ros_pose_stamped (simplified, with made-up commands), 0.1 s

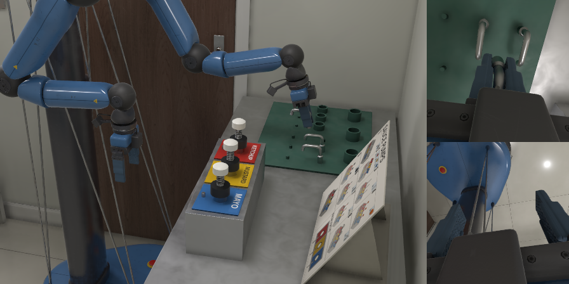R 162 -215 92, 0 0 -100, 0 -100 0, 94. L 636 151 128, 30 0 -95, -1 -100 0, 17. Base. Camera 736 -1519 925, -21 86 -47, 97 24 1
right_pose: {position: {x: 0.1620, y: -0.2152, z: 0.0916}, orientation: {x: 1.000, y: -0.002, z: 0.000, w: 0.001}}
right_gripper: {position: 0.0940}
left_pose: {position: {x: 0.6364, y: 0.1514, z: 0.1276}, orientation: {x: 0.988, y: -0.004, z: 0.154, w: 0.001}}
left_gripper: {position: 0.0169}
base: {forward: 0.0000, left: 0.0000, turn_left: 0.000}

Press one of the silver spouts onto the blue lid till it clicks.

right_pose: {position: {x: 0.1620, y: -0.2149, z: 0.0919}, orientation: {x: 1.000, y: -0.003, z: 0.000, w: 0.001}}
left_pose: {position: {x: 0.6311, y: 0.1377, z: 0.1313}, orientation: {x: 0.988, y: -0.004, z: 0.152, w: 0.003}}
left_gripper: {position: 0.0000}
base: {forward: -0.0001, left: 0.0000, turn_left: 0.000}
